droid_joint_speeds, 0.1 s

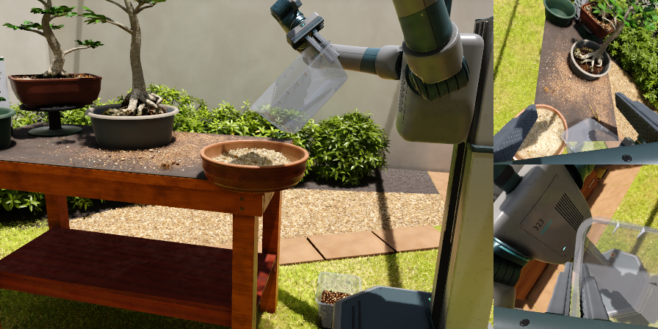R joints 91 39 -62 112 -26 98 -13, 343 -117 1151, -73 33 -60, 69 40 -61, 12. L joints 152 37 -94 87 -62 88 -108, 534 165 1465, 61 -29 -74, 10 -90 43, 128. Torso joints 619. Camera 276 1392 1203, 22 -94 -27, -97 -23 2

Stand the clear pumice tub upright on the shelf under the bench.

[-0.34, 0.37, 0.32, 0.38, -0.20, 0.01, -0.72, 1.00, 0.00, -0.01, 0.00, -0.02, 0.00, 0.01, -0.01, 0.00, -0.006]
